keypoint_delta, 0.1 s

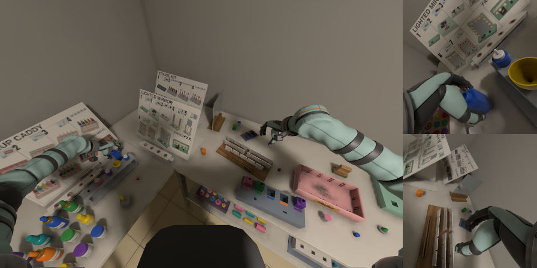R 270 421 365, 0 100 0, -17 0 99, 43, tips 12 11 105, 21 67 106, 5 67 106. L -479 622 425, 0 100 0, -43 0 -90, 50, tips 12 -8 104, 20 -71 105, 6 -70 105. Base. Head 0 45. Camera 673, 0 74 68, 100 0 0

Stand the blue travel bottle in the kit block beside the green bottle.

R500500500500500496499500504t500500500i500500500m500500500 L500501500502499504498499496t500496500i500502500m500502500
